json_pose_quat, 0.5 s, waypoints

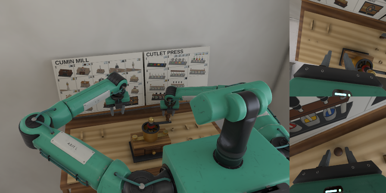R 752 -111 61, 33 -9 -94, -25 -97 0, 48. L 609 228 251, 25 0 -97, 1 -100 0, 41. Camera -290 343 932, 80 -23 -55, -27 -96 0
{"right": {"position": [0.752, -0.111, 0.061], "rotation": [0.024, 0.977, -0.126, 0.170], "gripper": 0.048}, "left": {"position": [0.609, 0.228, 0.251], "rotation": [0.002, -0.992, -0.003, -0.126], "gripper": 0.041}}

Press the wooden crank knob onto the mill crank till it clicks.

{"right": {"position": [0.753, -0.111, 0.042], "rotation": [0.024, 0.977, -0.126, 0.171]}, "left": {"rotation": [0.003, -0.992, -0.002, -0.127]}}
